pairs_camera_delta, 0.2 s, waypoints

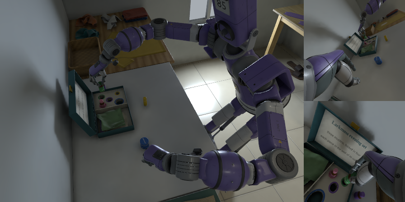R -286 -98 1261, 5 69 72, -96 24 -16, 9, tips 15 33 124, 24 53 125, 6 61 125, -10 43 56. L 5 229 864, -15 55 82, 76 60 -26, 13, tips 15 -27 124, 15 -67 126, 6 -44 74, -10 -40 66. Base. Camera 971, -5 -69 -72

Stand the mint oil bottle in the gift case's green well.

R: position x=-12 y=+13 z=+24 rotation rx=+0.2 ry=+0.4 rz=+0.8 grip=-9 thumb thumb_x=+2 thumb_y=+13 thumb_z=-4 index index_x=-2 index_y=-7 index_z=-3 middle middle_x=-1 middle_y=-9 middle_z=-4 ring ring_x=+0 ring_y=+0 ring_z=+0 | L: position x=+0 y=+1 z=+0 grip=+1 thumb thumb_x=+0 thumb_y=+0 thumb_z=-1 index index_x=+0 index_y=-1 index_z=+0 middle middle_x=+0 middle_y=+0 middle_z=-1 ring ring_x=+0 ring_y=+1 ring_z=+0 | base forward=+0 left=+0 turn_left=+0.0
